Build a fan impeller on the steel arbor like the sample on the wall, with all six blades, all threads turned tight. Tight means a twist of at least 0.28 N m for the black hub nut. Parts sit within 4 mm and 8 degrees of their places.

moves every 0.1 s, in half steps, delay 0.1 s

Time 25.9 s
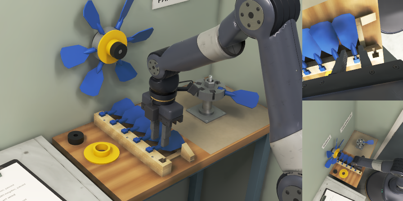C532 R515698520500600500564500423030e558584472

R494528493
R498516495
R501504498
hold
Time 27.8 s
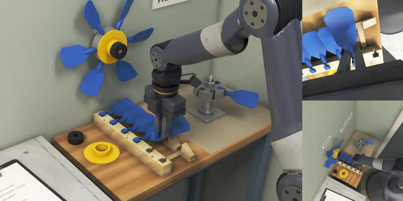C532 R518692524500600500564500423013e561583472

R560464583
R561464586
R561464584
R560460583
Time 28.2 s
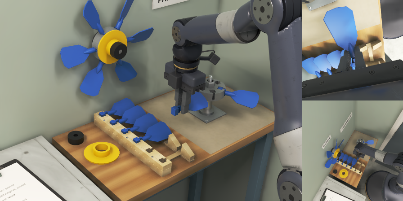C532 R531684542500600500564500423013e567584478

R560456583
R559454580
R557450580
R556448577
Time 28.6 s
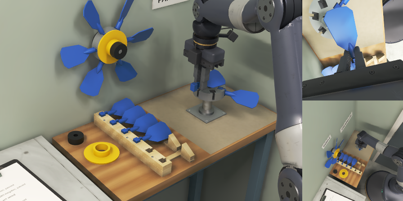C532 R543676558500600500564500423013e572587486

R555448574
R554460576
R553482574
R542518558
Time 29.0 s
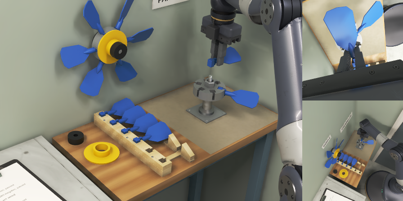C532 R557665577500600500564500423013e576593496

R528548536
R513564519503502499500
R507568510
R503560503
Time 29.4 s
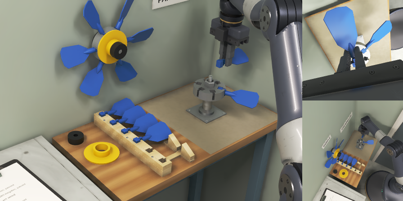C532 R564673587500600500564500423013e578600504

R503546499
R502524496
hold
hold
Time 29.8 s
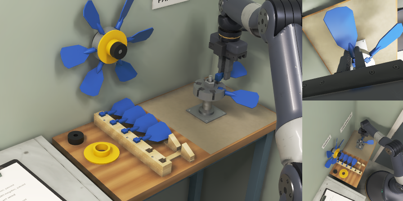C532 R564683587501600501564500423013e577603506

hold
hold
hold
R499498497
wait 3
R501506498
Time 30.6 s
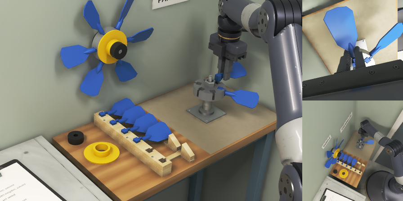C532 R564683587501600501564500423013e577602506

R499516497
R499522497
R499522497
R501522498
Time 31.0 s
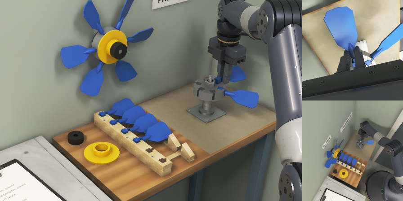C532 R564687587501600501564500423013e577603506

R501520498
hold
hold
R501500498
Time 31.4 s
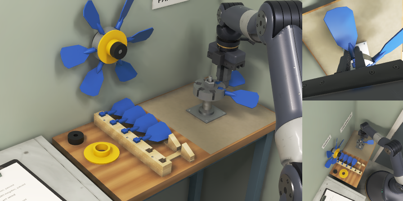C532 R564691587500600501564500423013e577604507

hold
R501500498500500500517
hold
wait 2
R501494498
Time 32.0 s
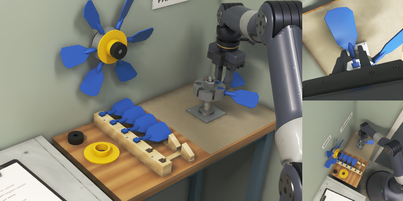C532 R564691587500600501564500423030e577604507

R501478498
R499460497
R493444490
R484438482
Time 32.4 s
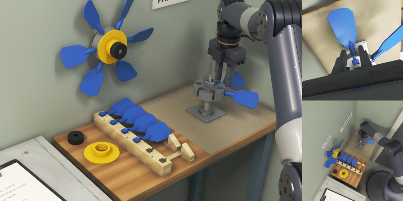C532 R564687587501600501564500423030e577603506

R461442459
R439454434
R430472421
R426488419
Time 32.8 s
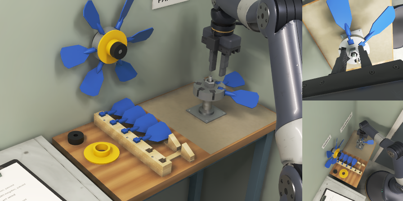C532 R555675579501600501564500423030e574595498

R424502419499498502500
R426510419
R426518419
R425526421
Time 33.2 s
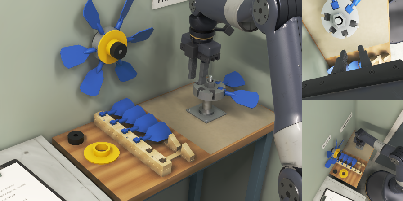C532 R538675562500600501564501423030e569588487

R428532425
R430538426
R434544427
R435546430
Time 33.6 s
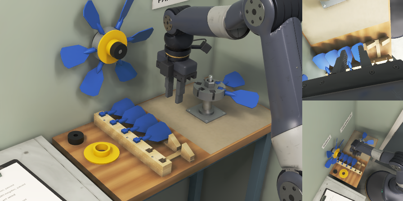C532 R522682545500600501564501423030e563586480

R443544440
R455542449
R469540467
R482536481
